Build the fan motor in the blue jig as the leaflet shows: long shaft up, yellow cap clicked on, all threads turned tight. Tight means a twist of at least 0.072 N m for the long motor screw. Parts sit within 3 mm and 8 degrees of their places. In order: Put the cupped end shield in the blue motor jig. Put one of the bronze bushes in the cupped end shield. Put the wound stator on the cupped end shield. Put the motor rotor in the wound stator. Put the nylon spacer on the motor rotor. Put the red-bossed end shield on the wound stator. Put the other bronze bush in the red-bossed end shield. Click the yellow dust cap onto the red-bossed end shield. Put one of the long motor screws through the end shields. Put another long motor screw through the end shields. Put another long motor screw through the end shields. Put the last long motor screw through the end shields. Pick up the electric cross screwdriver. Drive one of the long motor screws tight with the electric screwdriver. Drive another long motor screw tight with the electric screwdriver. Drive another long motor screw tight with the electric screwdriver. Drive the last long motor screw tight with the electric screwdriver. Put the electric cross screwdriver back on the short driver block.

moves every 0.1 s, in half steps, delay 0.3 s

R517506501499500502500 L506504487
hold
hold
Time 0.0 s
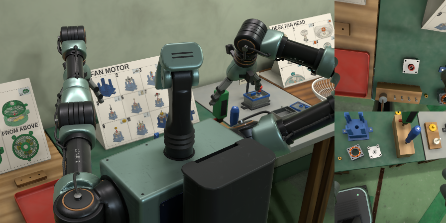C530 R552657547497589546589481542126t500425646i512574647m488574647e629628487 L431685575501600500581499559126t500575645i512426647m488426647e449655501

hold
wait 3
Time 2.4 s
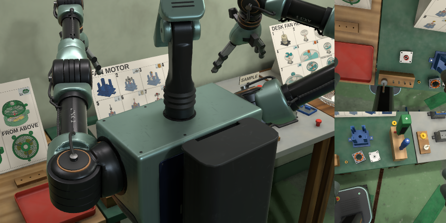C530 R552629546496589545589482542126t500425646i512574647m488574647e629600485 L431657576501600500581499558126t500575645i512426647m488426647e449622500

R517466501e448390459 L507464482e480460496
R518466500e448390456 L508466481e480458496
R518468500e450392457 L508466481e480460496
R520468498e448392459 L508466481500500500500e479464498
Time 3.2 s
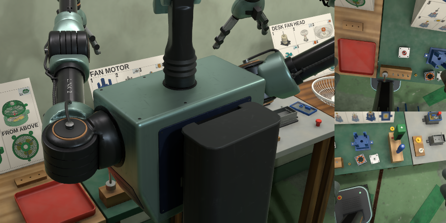C530 R552611546496589545589482542126t500425646i512574647m488574647e629584485 L431640576501600500581499558126t500575645i512426647m488426647e449605500

R518470500e450390460 L508468481e479468498
R518478500e456396468 L508476481e476486501
R520488501e456404468 L508486481e476492501
R520500501e451416459 L509498484
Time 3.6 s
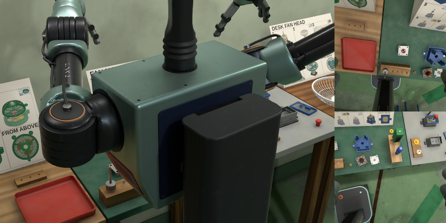C530 R551603546496589545589482542126t500425646i512574647m488574647e630575486 L431631576501600499581499558126t500575645i512426647m488426647e449597500

L509504484
hold
hold
hold
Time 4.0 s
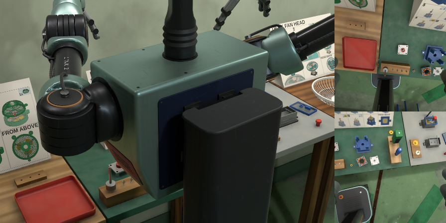C530 R551601547496589545589482542126t500425646i512574647m488574647e630573488 L431629576501600500581499558126t500575645i512426647m488426647e449598501

hold
hold
R517508501496502505500
R510508503495502509500
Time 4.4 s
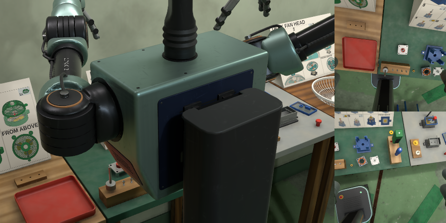C530 R551600547496589545589482542126t500425646i512574647m488574647e630573488 L431629575501600500581499558126t500575645i512426647m488426647e449598501

R502508507492504512500
R497508510491504516500
R491508511490506521500
R487506512488508524500
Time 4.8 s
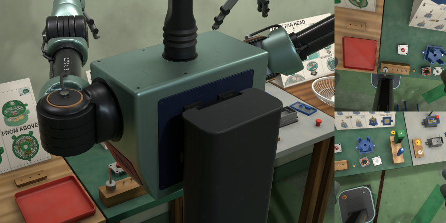C530 R549600547493590543590487541126t500425646i512574647m488574647e630573490 L431629575501600500581499558126t500575645i512426647m488426647e449598501

R481508516485512527500
R477508517481514531500
R472508518479516534500
R469506521475518536500
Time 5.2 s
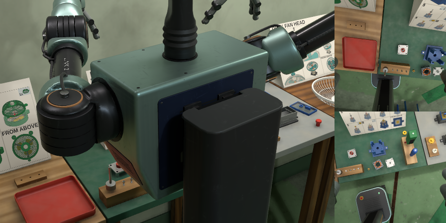C530 R542600550481591538593504536126t500425646i512574647m488574647e630573497 L431628575501600500581499558126t500575645i512426647m488426647e449598501

R469506521471520538500
R468508523465524541500
R465508526458528543500
R466510531453530544500
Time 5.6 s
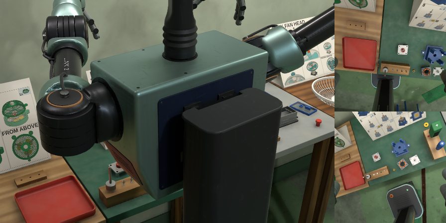C530 R529600555460588524591537517126t500425646i512574647m488574647e629575510 L431628575501600500581499558126t500575645i512426647m488426647e449598501

R467510535448534543500
R472512539444538542500
R477516543437540541500
R484522550432542540500
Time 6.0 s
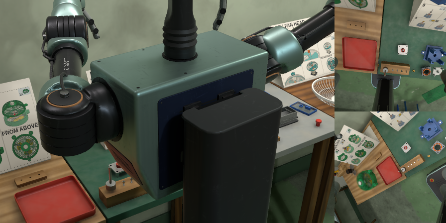C530 R518599562440580509578560485126t500425646i512574647m488574647e627584525 L431628576501600500581499558126t500575645i512426647m488426647e449598501

R488528558422546539500
R485542576422550536500
R501536548419540537500
R503536552447532541500
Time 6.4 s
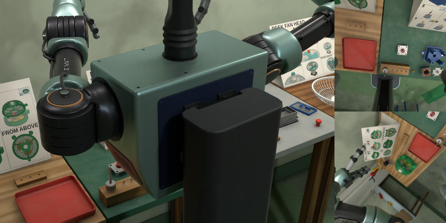C530 R507600575420560495548558434126t500425646i512574647m488574647e624595538 L431628576501600500581499558126t500575645i512426647m488426647e449598501

R501498524480512551500
R506480505509502552500
R511472496517504554500e496504505
R528446495518506562500e493574515
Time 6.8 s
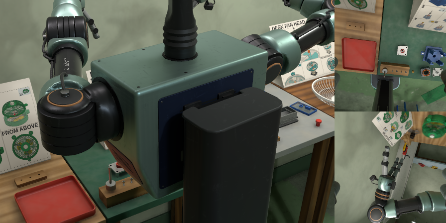C530 R498602591404527494516537408126t500425646i512574647m488574647e621601542 L431628577501600500581499558126t500575645i512426647m488426647e449599501

R531488516506518555500e488616514
R535568530502530525500e495554506
R543546536511536527500e497560500
R549518526520536522500e498548499
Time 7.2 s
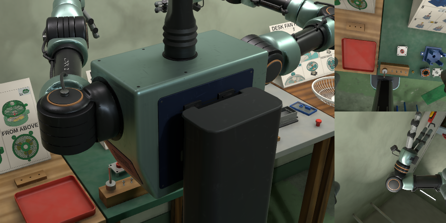C530 R495593597400493501495547412126t500425646i512574647m488574647e620613545 L430628576501600501581498559126t500575645i512426647m488426647e449599501

R553520527514540517500e497550497
R553546524497538510500e495554496
R554556520490534505500e491568492
R551572514491530495500e491568489
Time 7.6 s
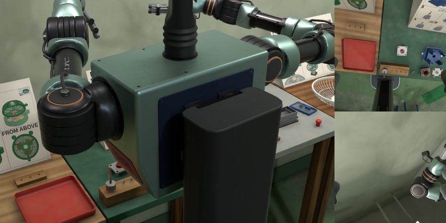C530 R496602611406478526467551421126t500425646i512574647m488574647e619622544 L431628577501600501581499558126t500575645i512426647m488426647e449599501

R549582507492528485500
R539596497486528473500
R530618468482526459500
R535610456484518463500
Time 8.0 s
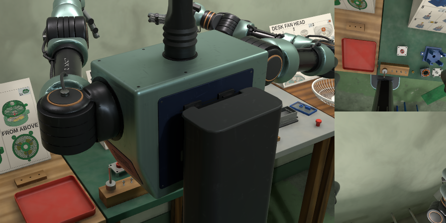C530 R499617621414482547450547427126t500425646i512574647m488574647e618634542 L430628576501600501581499558126t500575645i512426647m488426647e449599501

R544588461489514475500
R548558480488518490500
R543546489468522507500
R532546487464518506500
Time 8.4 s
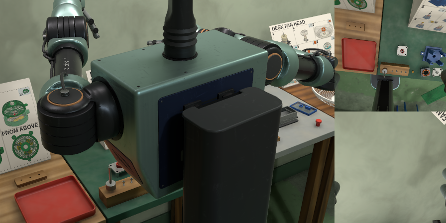C530 R499640620420507559452551429126t500425646i512574647m488574647e617640539 L431628576501600501581499558126t500575645i512426647m488426647e449599501

R520550480467510498500 L509508477497500500500
R512548476472504492500
R509544474474502494500
R505538473477500493500
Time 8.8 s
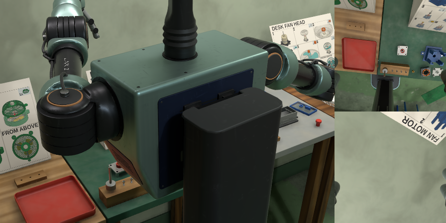C530 R500651619426520564447540426126t500425646i512574647m488574647e615648537 L431628576501600500581499559126t500575645i512426647m488426647e449599501

R505534473482498493500
R505528475485496493500
R507524480487498494500
R508520481488498495500
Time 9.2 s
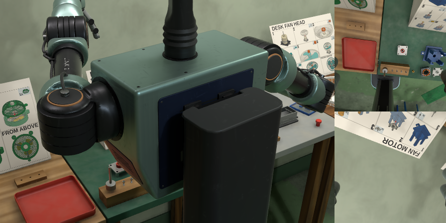C530 R496661612426536557451529418126t500425646i512574647m488574647e611655535 L431629576501600500581499559126t500575645i512426647m488426647e449599501

R510516485491498495500
R512512489495498496500
R514508493497500497500
R515506497498500499500
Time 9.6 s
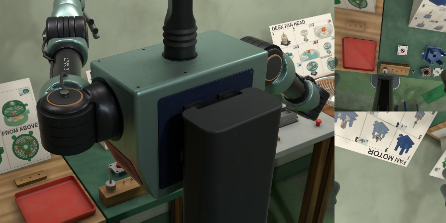C530 R494664608426543552454524414126t500425646i512574647m488574647e607660534 L431629576501600500581499559126t500575645i512426647m488426647e449599501

hold
hold
hold
hold
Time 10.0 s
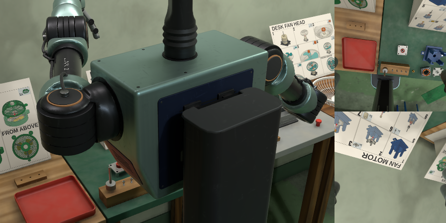C530 R493665607426545549456523413126t500425646i512574647m488574647e606661534 L431629576501600500581499559126t500575645i512426647m488426647e449599501

hold
R524502502
hold
hold
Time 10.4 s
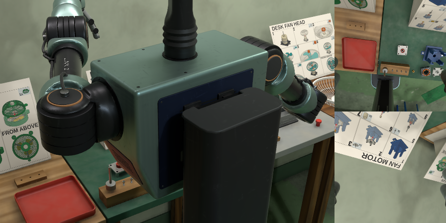C530 R493665607426545549456523413126t500425646i512574647m488574647e606661534 L431628576501600500581499559126t500575645i512426647m488426647e449599501

hold
R519500503
B498498503
B495495510
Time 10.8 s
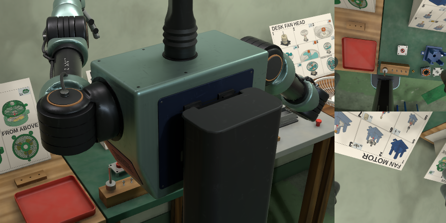C530 R494666607426545549456523413126t500425646i512574647m488574647e607660534 L431628576501600500581499559126t500575645i512426647m488426647e449599501

B490489521
B483482532
B477475543
R531496500 B472469553
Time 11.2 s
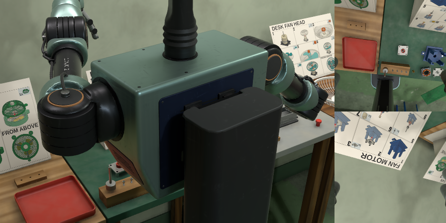C530 R490666606424545547459523412126t500425646i512574647m488574647e607659536 L428629574501600500579499561126t500575645i512426647m488426647e450599499

R534496503502504501500 L524500463494502500500 B470466560
L513510451 B470461568
L508510431494500498500 B470461572
R509488492 L520510427494500498500 B467460575
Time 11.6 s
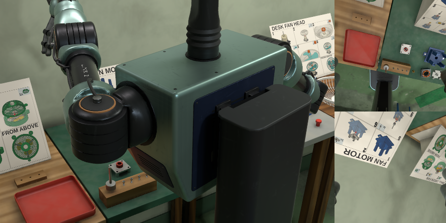C530 R487666600418545536471522407126t500425646i512574647m488574647e610659545 L429628563500600500571499571126t500575645i512426647m488426647e458599487

R494492495 L513512429490500494500 B464458578
R480500496 L501518440 B463455582
R484506491 B463454583
R492504488498498499500 B462452584
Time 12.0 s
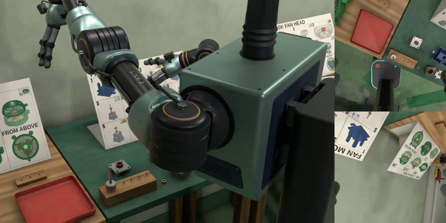C530 R479665588412544519491523403126t500425646i512574647m488574647e604664558 L431627535502600496554502584126t500575645i512426647m488426647e471595469

R491506482 B458450583
R483506477 L514516465 B459453581
R468514479 L493524471503500500500 B460456574
L482518500504500501500e513500522 B462460568
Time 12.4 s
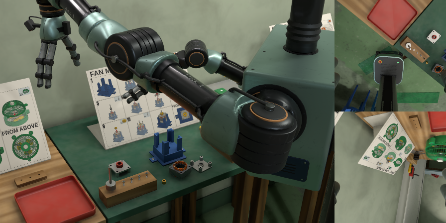C530 R471664573410544497515523404126t500425646i512574647m488574647e591671568 L438626509503600496532502595126t500575645i512426647m488426647e489595453

R469532539 L465518557502500504500 B467464563
L449512582499500504500 B474468557
R469526539 L433504561497500503500 B479471551
R477510509 L423460529507500514500e512468508 B485478542
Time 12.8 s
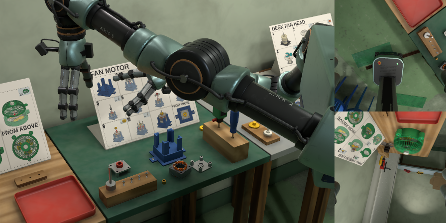C530 R469662550413544478535524409126t500425646i512574647m488574647e584673575 L455628480500600502511498599126t500575645i512426647m488426647e512594446

R488494480503504503500 L442476488506500508500e515466507 B489485533
L468508470503498497500 B492491521
B495496510
R492506519
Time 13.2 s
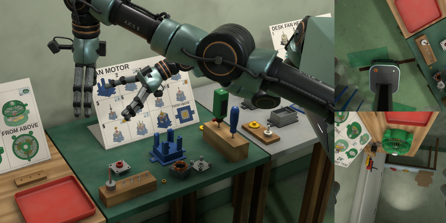C530 R464666548417544466547521414126t500425646i512574647m488574647e577674579 L455625478493600503499497600126t500575645i512426647m488426647e524589443

L473490532
Le518460513
Le518458510
Le514476509
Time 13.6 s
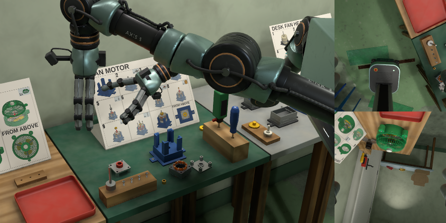C530 R464666546417544465547522415126t500425646i512574647m488574647e578673582 L457629476496600502496498600126t500575645i512426647m488426647e526592443

hold
hold
hold
hold
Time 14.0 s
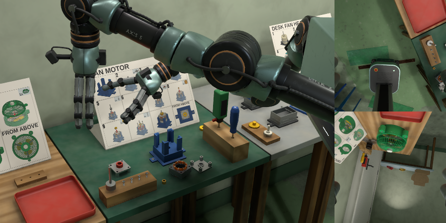C530 R464665545417544465547522415126t500425646i512574647m488574647e578673582 L457629474496600503496497600126t500575645i512426647m488426647e526591443

hold
R499518502503502497500t500506500i500494500m500494500 L475498502500498497500
R508534509505502491500t500512500i500488500m500488500
R527552515507500482500t500511500i500489500m500489500 L475496508
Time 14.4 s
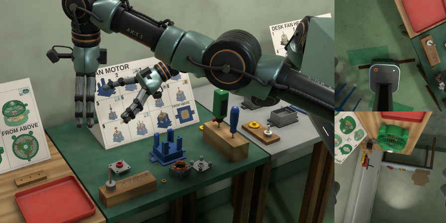C530 R465665545417544465547522415126t500425646i512574647m488574647e578673582 L457629474496600502496497600126t500575645i512426647m488426647e526591443

R541564516508500478500t500509499i500489499m500489499
R554572514511500475500t500507500i500489500m500489500
R562574513512500473500t500506500i500489500m500489500
R565572513512500473500t500506500i500488500m500488500 Le508484512
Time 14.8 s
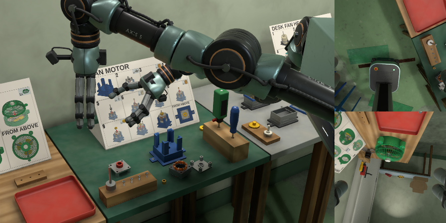C530 R473677548424556467551520416103t500439646i512559647m488559647e584671586 L458629474496600502495498600126t500575645i512426647m488426647e526590443

R568572513510500472500t500507499i500489497m500489497 Le514470512
R571570513512500471500t500507500i500489493m500489493 Le508484512
R573570512512500471500t500508500i500489489m500489489 Le510476513
R571570513512500471500t500509498i500495493m500495493
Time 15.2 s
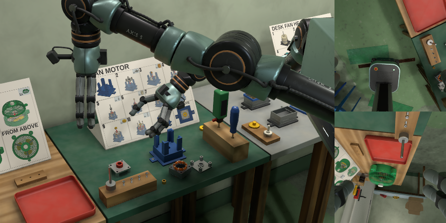C530 R488689551435570471554516418083t500446646i512546646m488546646e593664595 L458629474497600502495498600126t500575645i512426647m488426647e526591443

R569568511512500471500t500509494i500497494m500497494
R568568513513500472500t500509491i500499498m500499498e511380559
R566568514513500472500t500505494e501384551
R564568517515500470500t500504494e492394543
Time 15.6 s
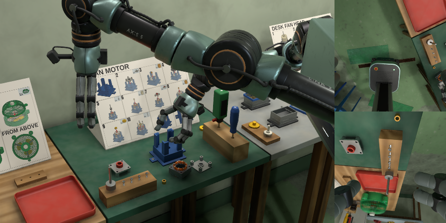C530 R507702555451584476558510419063t500456643i512536636m488536636e600651604 L458629474496600502495498600126t500575645i512426647m488426647e526591443

R563572525514500468500t500502500i500498499m500498499e491420532
R555572534518500466500t500499501i500500499m500500499e503458515
R549572544520500464500t500501499e514494502 Le507490514
R533570554520500467500t500501497i500501500m500501500e519518490
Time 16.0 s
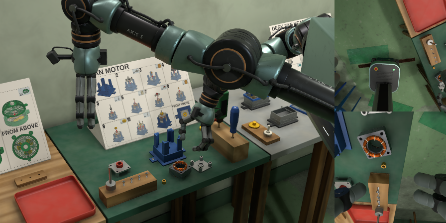C530 R527716562473595485560504420054t500463636i512534635m488534635e603640609 L458629474496600502495498600126t500575645i512426647m488426647e526590443

R513562558519500471500
R494550550515500479500
R482542540512500486500 Le510482513
R482536521508500494500 Le515466513
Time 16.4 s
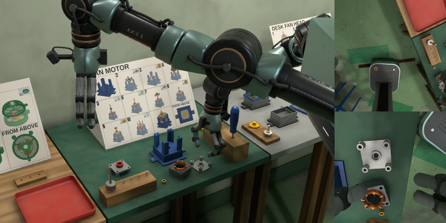C530 R536727572493600495561500421054t500464634i512535634m488535634e607652602 L458629474496600502495498600126t500575645i512426647m488426647e526590443

R488532508
R493520499
R494512498 Le508486515
Le515466513
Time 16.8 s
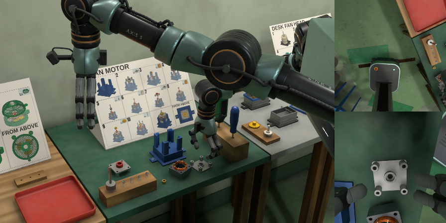C530 R535734578500600499562500421054t500464634i512535634m488535634e606662595 L458629474496600502495498600126t500575645i512426647m488426647e526590443

L474500506500500497500e505484512
L471494507e514478512
Le512480513
hold
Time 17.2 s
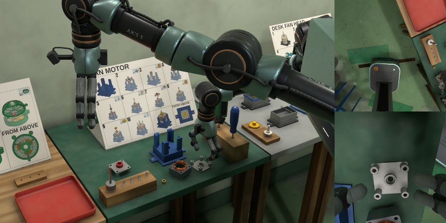C530 R535734578500600500562500421054t500464634i512535634m488535634e606663595 L458629474497600502495498600126t500575645i512426647m488426647e526591443

hold
hold
hold
R491506498
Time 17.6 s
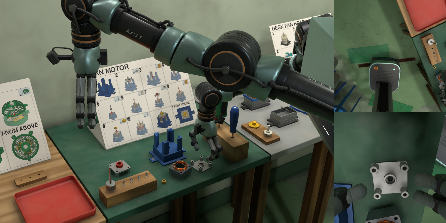C530 R535734578500600499562500421054t500464634i512535634m488535634e606663594 L458629474497600502495498600126t500575645i512426647m488426647e526591443

R488506495
R487506494
hold
hold
hold
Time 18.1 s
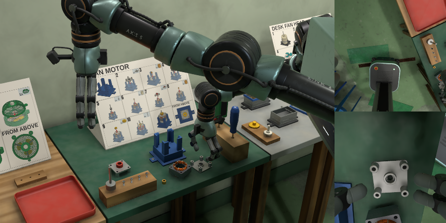C530 R534734577500600500562500421054t500464634i512535634m488535634e606664593 L458629474497600502495498600126t500575645i512426647m488426647e526591443

R494522498
R493536496503500500500
R491548498503498500500
R493552499
R494546500
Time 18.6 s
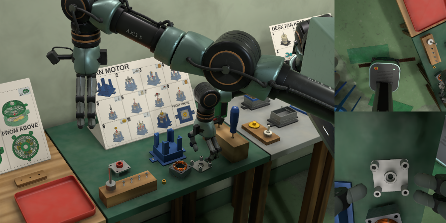C530 R534736577500600499562500421054t500464634i512535634m488535634e606667590 L458629474497600502495498600126t500575645i512426647m488426647e526591443

R496536499
R496520499
hold
Ri500500501m500500501
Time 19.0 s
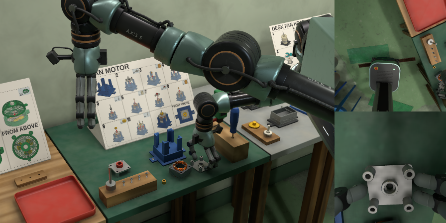C530 R533745577500600500563500422054t500464634i512535634m488535634e606673584 L458629474497600502495498600126t500575645i512426647m488426647e526591443

hold
Rt500502498
Rt500505496i500499500m500499500
R496508499501500498500t500505496
Rt500500501i500499500m500499500
